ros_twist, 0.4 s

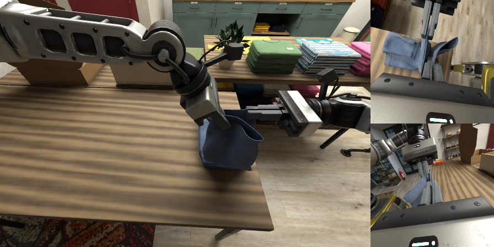R 376 -157 1088, 4 100 -5, 100 -4 -3, 4. L 355 -92 1076, -3 -59 -81, -100 5 0, 4. Base. Head 0 49. Camera 118 0 1341, 66 0 -75, 0 -100 0

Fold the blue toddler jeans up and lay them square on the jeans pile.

right_twist: {linear: {x: -0.001, y: -0.002, z: -0.002}, angular: {x: 0.00, y: 0.00, z: 0.03}}
right_gripper: {position: 0.005}
left_twist: {linear: {x: 0.000, y: 0.000, z: 0.000}, angular: {x: 0.00, y: 0.00, z: 0.00}}
left_gripper: {position: 0.003}
cmd_vel: {linear: {x: 0.000, y: 0.000}, angular: {z: 0.000}}
head: {pan: 0.00, tilt: 0.00}
